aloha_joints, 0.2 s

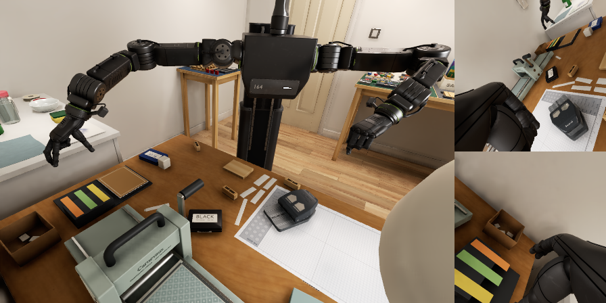R joints 18 89 -28 82 67 -49 42, 465 -637 155, 0 1 -100, 77 -63 -1, 81, tips 13 -11 103, 20 89 104, 6 90 105, -8 34 56, -18 33 50. L joints 104 65 -113 114 116 -34 -33, 480 162 212, 8 -18 -98, -40 89 -20, 0, tips 18 -37 68, 14 -40 105, 5 -37 63, -9 -34 56, -19 -32 50. Torso joints 685. Base. Camera 999 -198 520, -85 2 -53, 0 100 4
[1.822, 1.138, -1.967, 1.992, 2.020, -0.597, -0.570, 0.00, 0.018, -0.037, 0.068, 0.014, -0.040, 0.105, 0.005, -0.037, 0.063, -0.009, -0.034, 0.056, -0.019, -0.032, 0.050, 0.316, 1.555, -0.497, 1.425, 1.164, -0.864, 0.737, 1.00, 0.013, -0.011, 0.103, 0.020, 0.089, 0.104, 0.006, 0.090, 0.105, -0.008, 0.034, 0.056, -0.018, 0.033, 0.050, 0.685, 0.000, 0.000, 0.000]

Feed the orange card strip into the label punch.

[1.823, 1.137, -1.967, 1.991, 2.020, -0.598, -0.570, 0.00, 0.018, -0.037, 0.068, 0.014, -0.040, 0.105, 0.005, -0.037, 0.063, -0.009, -0.034, 0.055, -0.019, -0.032, 0.051, 0.340, 1.487, -0.482, 1.365, 1.130, -0.878, 0.688, 1.00, 0.013, -0.007, 0.104, 0.020, 0.082, 0.105, 0.006, 0.086, 0.105, -0.009, 0.034, 0.056, -0.017, 0.033, 0.051, 0.685, 0.000, 0.000, 0.000]
